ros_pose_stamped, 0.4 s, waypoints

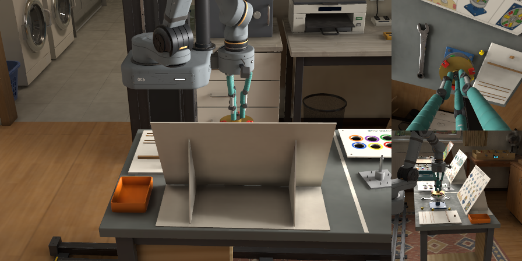R 392 300 935, 0 0 -100, 86 -50 0, 18. Base. Camera 1819 334 1593, -89 -10 -45, -9 100 -4
pose: {position: {x: 0.3923, y: 0.2995, z: 0.9353}, orientation: {x: -0.867, y: -0.499, z: -0.001, w: 0.002}}
gripper: {position: 0.0181}
base: {forward: 0.0000, left: 0.0000, turn_left: 0.000}

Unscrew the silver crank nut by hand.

pose: {position: {x: 0.3923, y: 0.2996, z: 0.9353}, orientation: {x: -0.799, y: -0.601, z: 0.000, w: 0.002}}
gripper: {position: 0.0145}
base: {forward: 0.0000, left: -0.0002, turn_left: 0.000}
